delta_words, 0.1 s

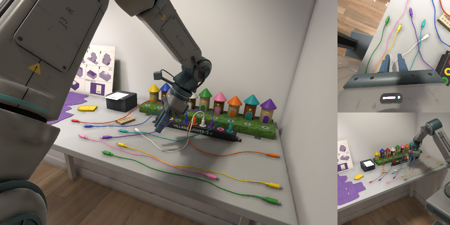R -24 286 564, -49 87 -4, -10 0 100, 22. Base. Camera 1228, 1 38 92, 100 -3 0

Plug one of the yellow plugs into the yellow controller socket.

R left 30 down 6 near 2 cw 13 tipleft 10
